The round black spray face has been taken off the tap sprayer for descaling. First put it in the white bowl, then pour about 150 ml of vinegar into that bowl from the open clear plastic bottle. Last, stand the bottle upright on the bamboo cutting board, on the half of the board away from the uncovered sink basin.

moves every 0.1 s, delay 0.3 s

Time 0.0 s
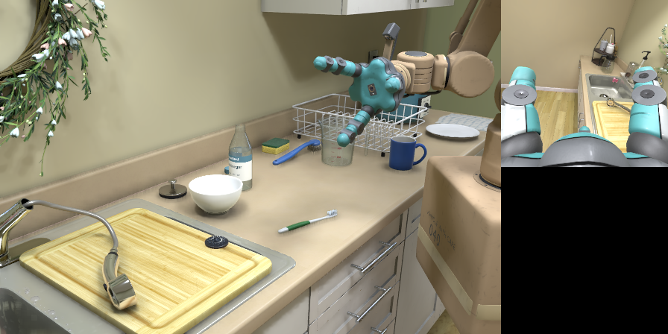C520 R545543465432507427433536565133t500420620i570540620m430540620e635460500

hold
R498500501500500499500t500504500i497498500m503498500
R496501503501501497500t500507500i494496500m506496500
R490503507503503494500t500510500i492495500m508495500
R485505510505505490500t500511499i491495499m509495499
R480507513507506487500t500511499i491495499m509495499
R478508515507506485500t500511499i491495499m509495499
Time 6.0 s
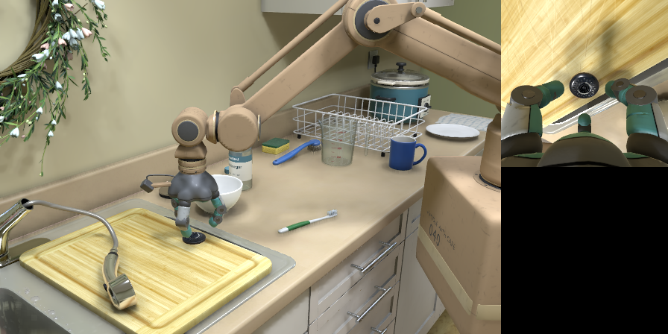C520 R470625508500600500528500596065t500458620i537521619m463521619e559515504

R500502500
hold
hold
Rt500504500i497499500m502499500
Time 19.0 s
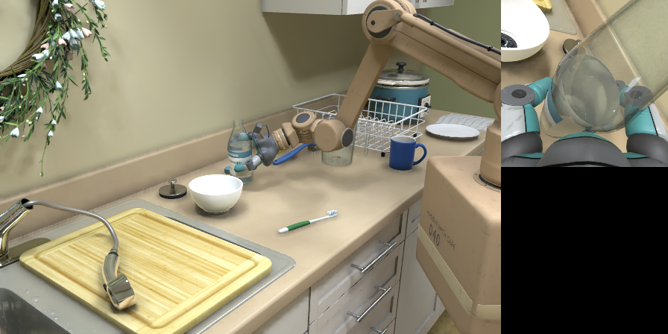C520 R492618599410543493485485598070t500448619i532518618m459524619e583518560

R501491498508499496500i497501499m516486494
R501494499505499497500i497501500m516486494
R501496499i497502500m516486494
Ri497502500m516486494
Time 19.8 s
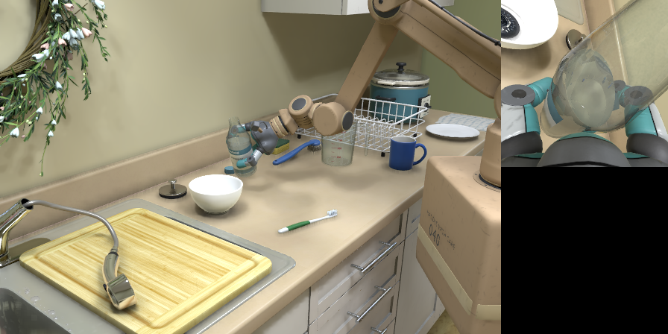C520 R492612598416554501478465591071t500448619i532519618m459524619e584507555

R501500498506500496500i498502500m515485494
R500501497511501494500i498503500m515485494
R500502496515501493500i497503500m515485494
R499503494517500492500i497503500m515485494
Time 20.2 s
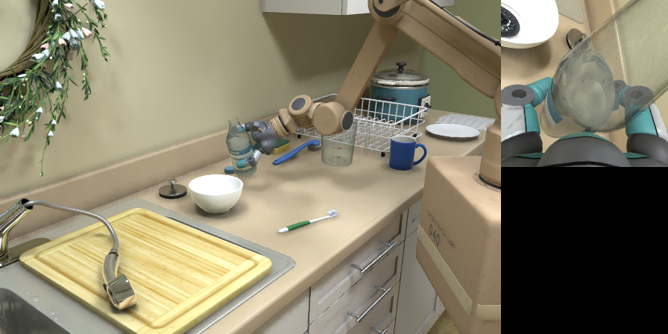C520 R492612598416555501478463590071t500448619i532519618m459524619e584507554

R499503494517500491500i497503500m515485494
R499503495517500492500i497503499m515484493
R500504495517500492500i497503499m515484493
R500504495517500492500i497503499m514484493
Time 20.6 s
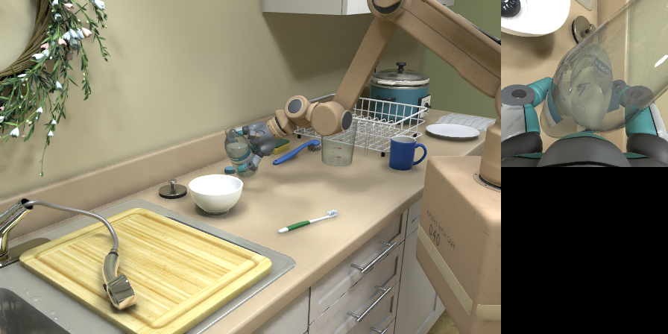C520 R492614596422561513474448582071t500448619i532519618m459524619e582504550

R500503496517500492500i497503500m514484494
R499501497517500492500i497504500m514484494
R499498497517501492500i497504500m513484494
R500495498517501492500i497504500m513484494
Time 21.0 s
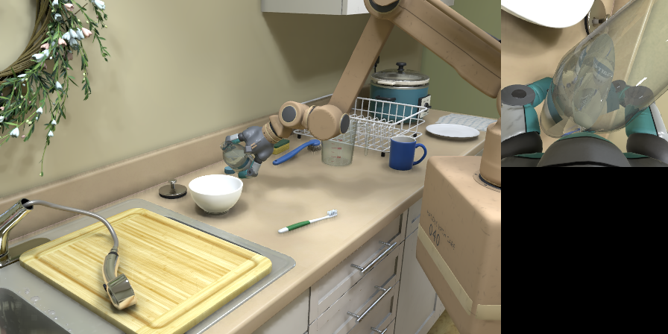C520 R492616595428564527468435568071t500448619i532519618m459524619e578504545

R501492499515500493500t500519496i491495496m518490494
R501491500512500494500
R501492501509501495500
R501494500507500497500
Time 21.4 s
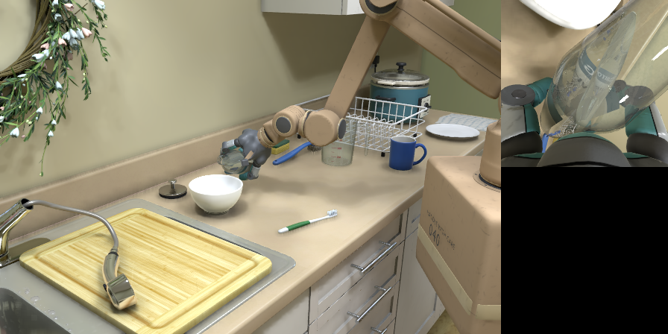C520 R491616594436562546459422548071t500448619i533519618m459524619e575504540

R501495499505500498500
R501496499503500498500
hold
R500498500501500500500
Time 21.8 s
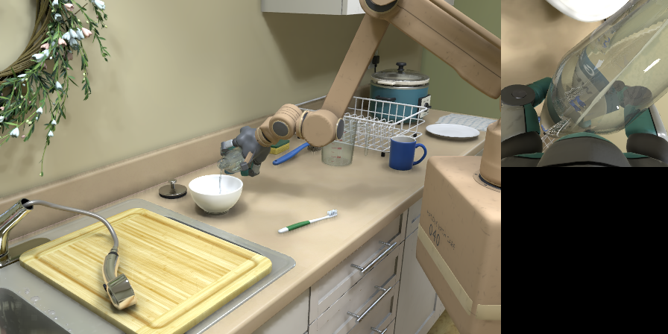C520 R491613594440559555453419536069t500448619i531518617m459523619e574503537

R500498500501500500500
R501497499501500499500
R501497499501500499500
R501497499501500499500
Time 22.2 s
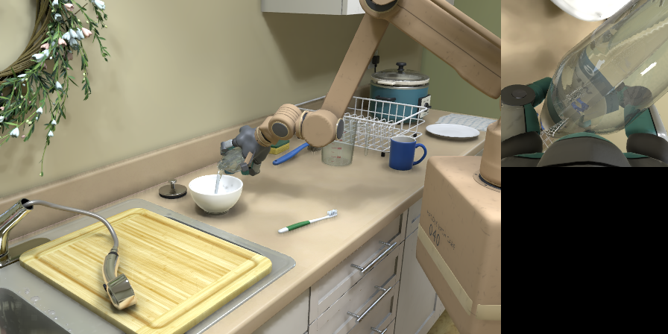C520 R491612594441558556452419533069t500448619i531518617m460523619e574503536

R500498500501500499500
R500498500501500500500
R501498499501500500500
R501497499501500499500
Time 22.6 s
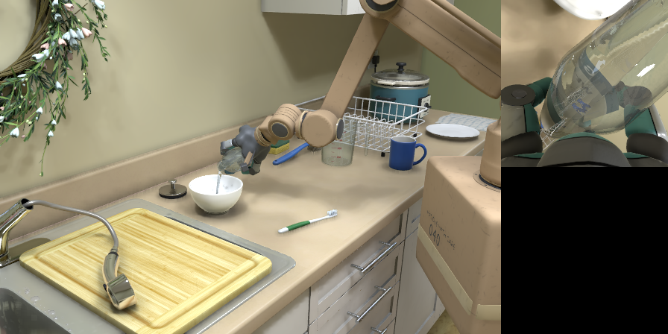C520 R491612594442557558451419532069t500448619i531518617m460523619e574503536

R501497499501500499500
hold
R500498500501500500500
R500498500502500499500
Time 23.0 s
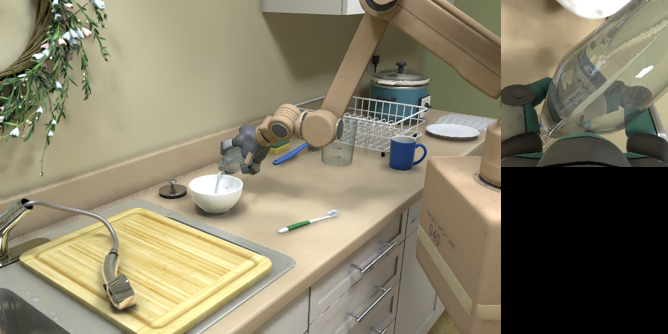C520 R491611594442557559450419530069t500448619i531518617m460523619e574503536

R501498499
R501497499
R501497499501500500500
hold
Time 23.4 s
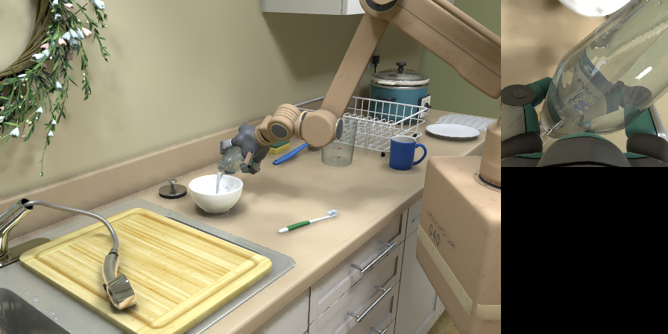C520 R491611594443556560450418528068t500448619i531518617m460523619e573503535

R500498499501500499500
R500497500501501499500
hold
R501498500501500500500
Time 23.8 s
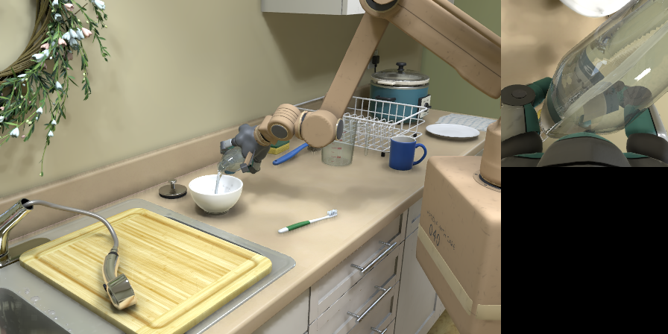C520 R491611594443555561449418527068t500448619i531518617m460523619e573502535

R501498499501500499500
R501497499501500499500
R500497499501500499500
hold
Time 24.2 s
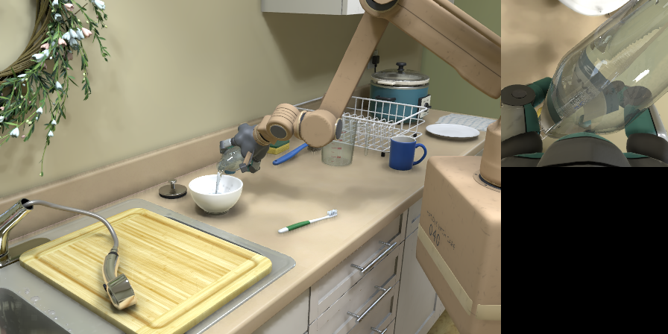C520 R491610594444555562449418526068t500448619i531518617m460523619e573502534

R501498500501500500500
R501501500499500501500
R501504500495500503500
R501507501490500504500
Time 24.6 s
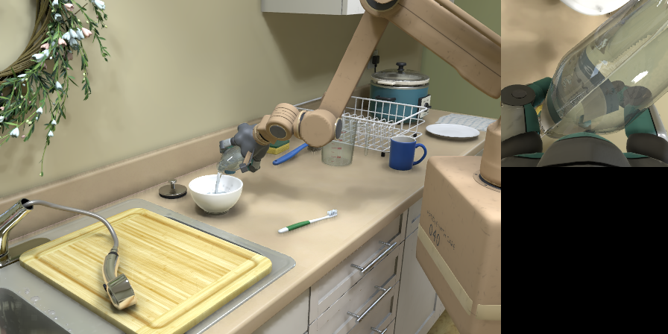C520 R491609593444555563448418525068t500448619i531518617m460523619e573502534

R501509501487500506500
R501511501485500507500
R501510500483500507500
R500507500483499507500
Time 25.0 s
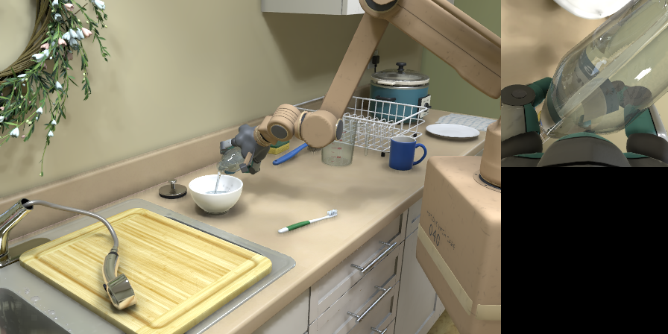C520 R491611594442557559451418530068t500448619i531518617m460523619e574503535

R501504500484499507500
R501501501484500507500
R502498502484500507500
R502496502484500507500
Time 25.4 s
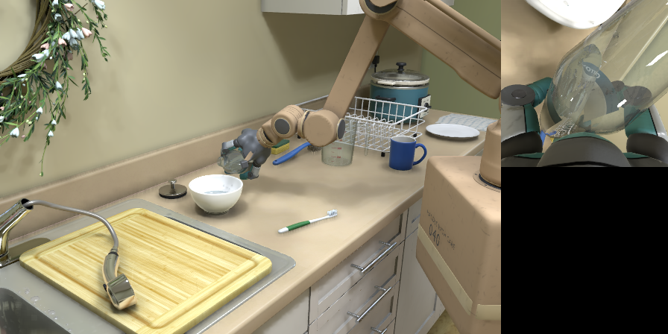C520 R491616594436563545459423549068t500448619i530518617m460523619e575504540

R503494503484500508500
R503494504484500508500
R503494505485500507500
R502495505485499507500
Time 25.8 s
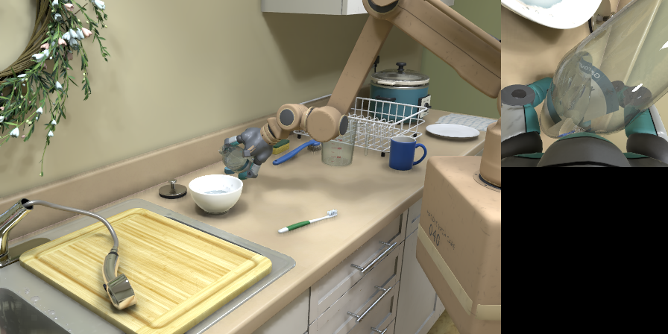C520 R492616594430564530467433566068t500448619i530518617m460523619e578504544

R502495504485499507500
R503495504488500506500
R502496502491500504500
R501497501
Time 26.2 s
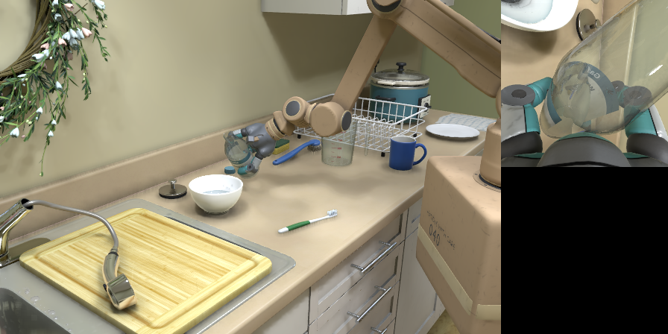C520 R492614596423562516473446580068t500448619i530518617m460523619e582504549

hold
R501499500
hold
hold
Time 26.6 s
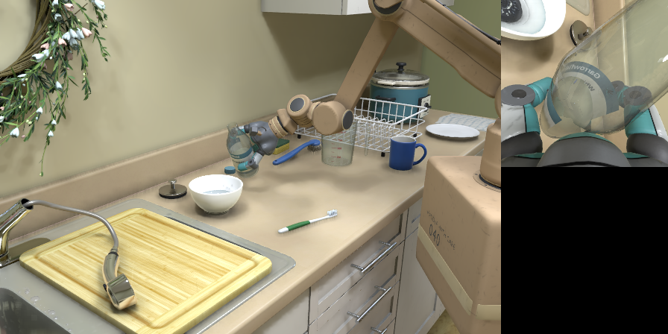C520 R493613597419558507476456587068t500448619i530518617m460523619e583505552

hold
hold
hold
hold
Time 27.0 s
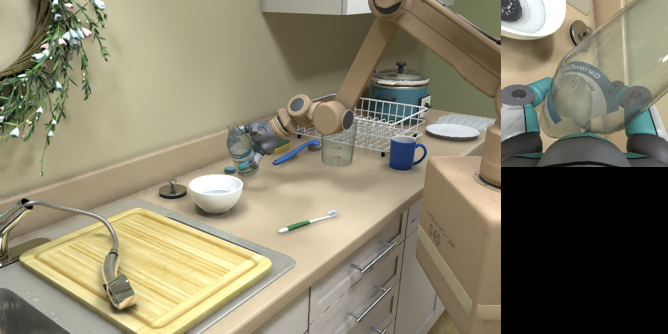C520 R493613597419558507476456587068t500448619i530518617m460523619e583505552

hold
hold
hold
hold
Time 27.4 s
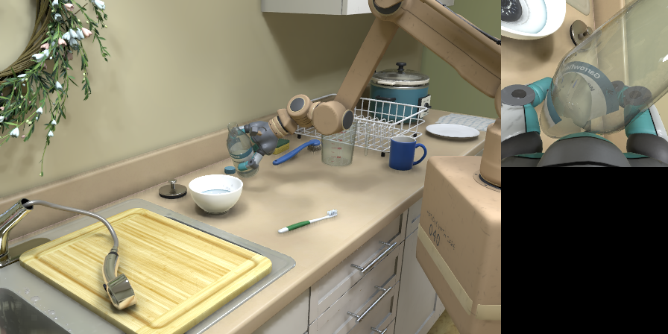C520 R493613597419558507476456587068t500448619i530518617m460523619e583505552

R499494495499499500500
R497489488498499501500
R493480478496498501500
R490472470495497501500
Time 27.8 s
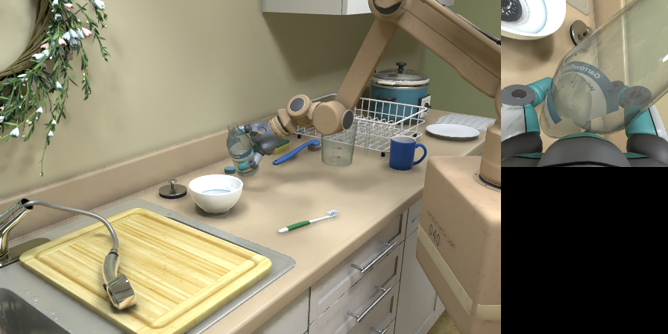C520 R493613597419558507476456586068t500448619i530518617m460523619e583505552

R487467463494496502500
R485467458493496502500
R483473453492496502500
R482480451492495502500
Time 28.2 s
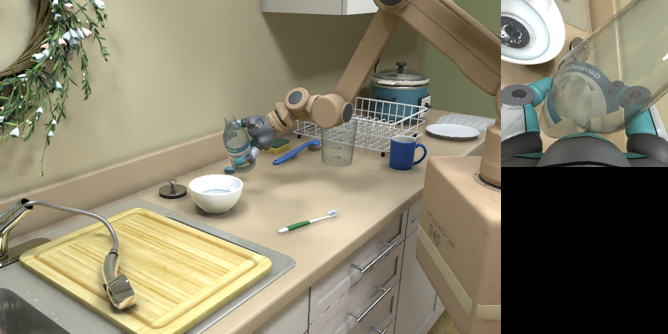C520 R490605589418558502474460588068t500448619i530518617m460523619e584499547

R480489450492494503500
R479498449491494503500
R479506449491495503500
R479512450491495502500
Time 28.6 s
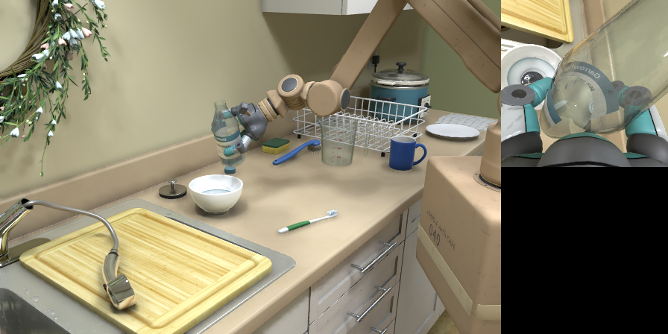C520 R483594570417555491469469590068t500448619i530518617m460523619e585491538

R479515451492495502500
R479516451492495503500
R479516451491495503500
R479516450491494502500
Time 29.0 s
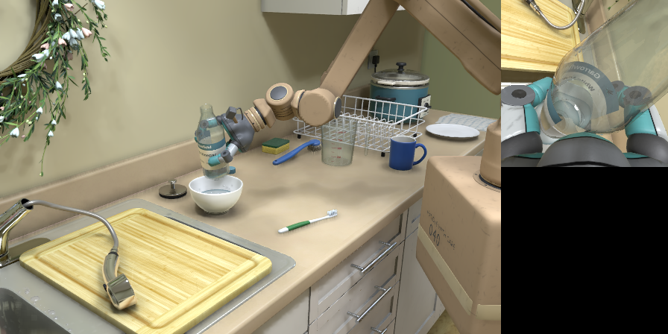C520 R475595551416551480465478591068t500448619i530518617m460523619e578494531

R479516451492494502500
R479516452492495502500
R480519455492495502500
R483521460493496502500
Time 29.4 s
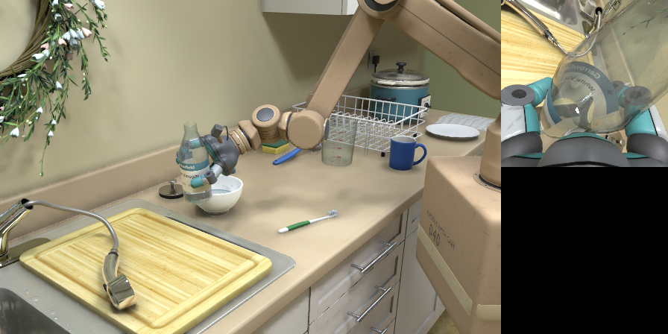C520 R465603527417544466458489590068t500448619i530518617m460523619e569503525

R489521472495497501500
R495519485
R499514495499499500500
R500509499
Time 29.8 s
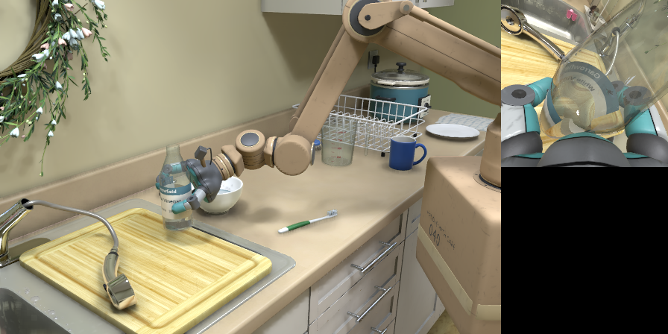C520 R457611508418537456452498588068t500448619i530518617m460523619e560515518

R500504500
hold
hold
R500500500t500510499i497498499m509495498
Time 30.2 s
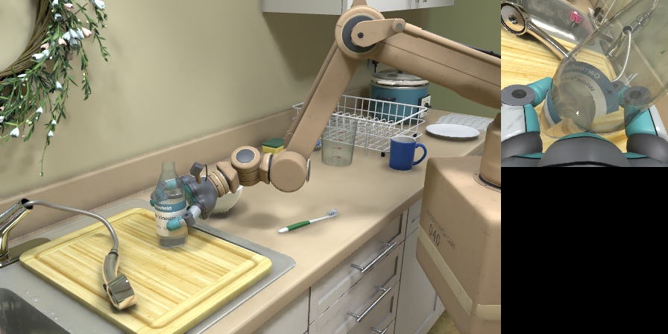C520 R455618504419536454450500587068t500448619i530518617m460523619e558522517

R500499500t500499500i499500500m501500500
R500498500i501500500m499500500
hold
R500498500t500501500i501501500
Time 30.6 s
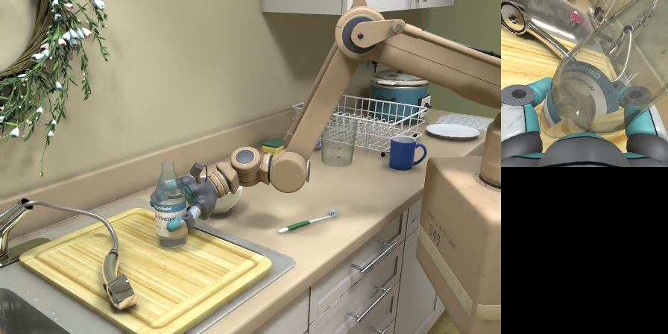C520 R455618504419536454450500587068t500448619i530518617m461523619e557522517

R500497501t500501500i502501500m499500500
R500495501t500498500i505503500m496502500
R501494501t500493500i515508501m491505500
R506495503t500489500i524514501m487508500
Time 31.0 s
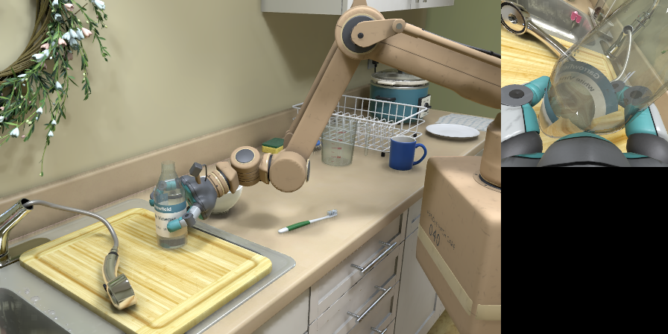C520 R455618503419536454450499587073t500444619i531518617m459524619e558521517

R511495507t500487500m487508500
R517493511t500489500i516509501m489506500
R524490515501500498500t500490500i511507500m491505500
R532485519503500494500t500491500i510506500m491505500
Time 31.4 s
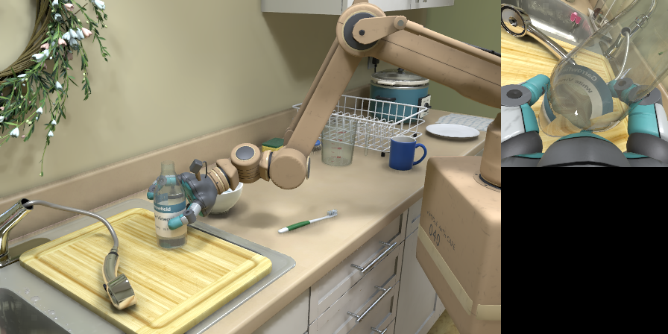C520 R456616504419536454450499587091t500438619i543525619m451528620e558520517

R537480521506500489500t500493500i510506500m490506500
R537478520507500487500i508505500m491505499
R532479517507500486500i506503500m495503500
R522485512506500489500m498501500
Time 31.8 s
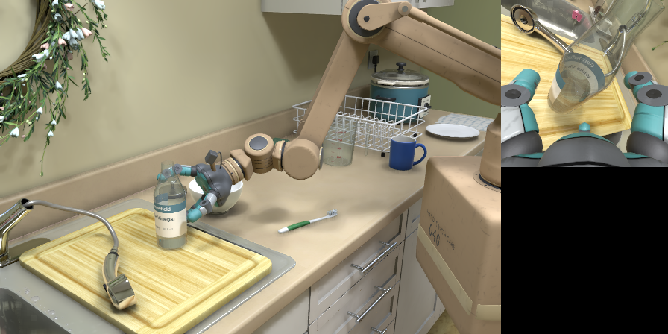C520 R465612510420540455451500587124t500424619i560535620m439535620e563512521

R514491508504500493500
R506496504
R502498502
R500499500
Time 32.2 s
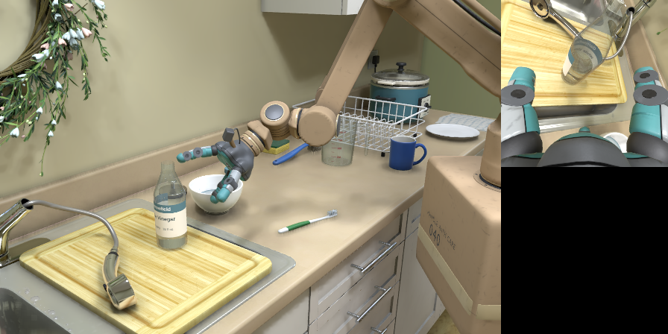C520 R478604518429557459450500587133t500420619i570540619m429541619e573496522

hold
hold
hold
hold
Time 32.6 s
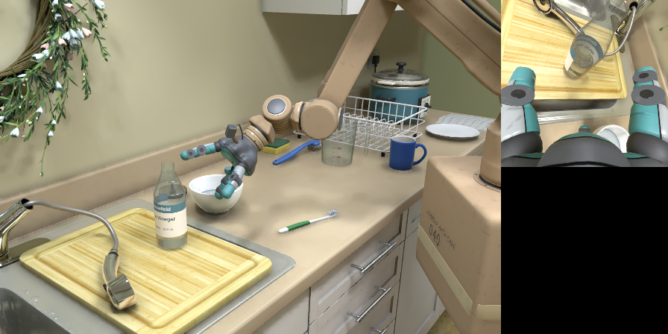C520 R480603519430560460450500587133t500420619i570540620m432539621e575494522

hold
hold
hold
hold
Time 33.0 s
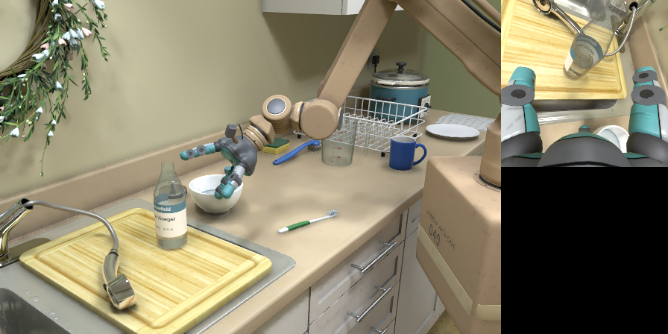C520 R480603519430560460450500587133t500420619i570540620m432539621e575494522

hold
hold
hold
hold
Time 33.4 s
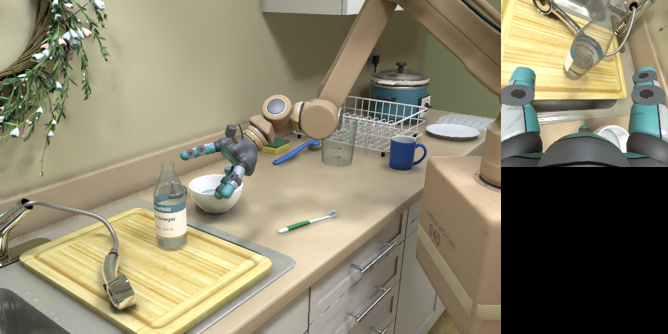C520 R480603519430560460450500587133t500420619i570540620m432539621e575494522

hold
hold
hold
hold
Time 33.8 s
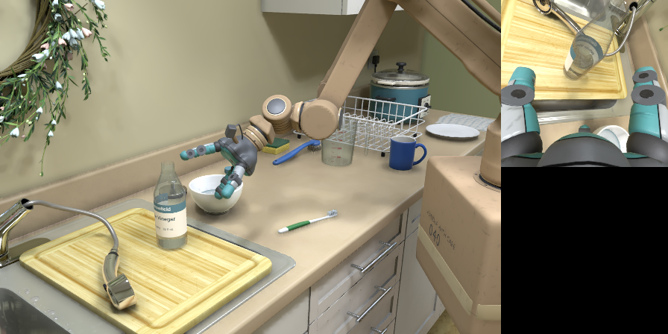C520 R480603519430560460450500587133t500420619i570540620m432539621e575494522

hold
hold
hold
hold
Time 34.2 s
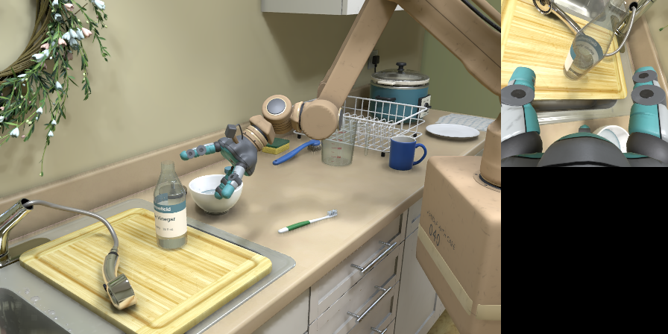C520 R480603519430560460450500587133t500420619i570540620m432539621e575494522

done
